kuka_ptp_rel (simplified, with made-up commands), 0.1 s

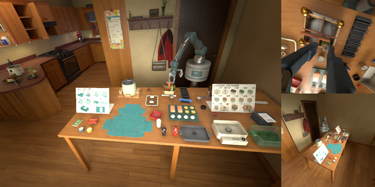R joints 27 50 90 2 40 -40, 574 -275 963, 0 2 -100, -20 98 2, 32. Torso joints 318. Base. Camera 2005 -75 1730, -76 -36 -55, -39 92 -7

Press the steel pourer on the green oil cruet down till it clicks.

PTP_REL {A1 0.23, A2 0.26, A3 -0.55, A4 -0.63, A5 0.01, A6 0.20}
